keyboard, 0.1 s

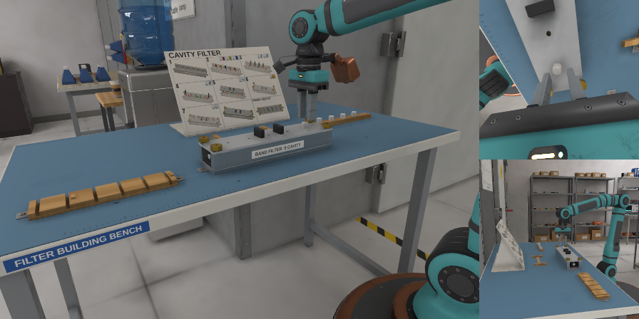R 178 202 861, 0 100 0, -48 0 88, 29. Camera 295, -1 36 93, 100 4 0

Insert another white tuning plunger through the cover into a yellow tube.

> d13 r5 w16
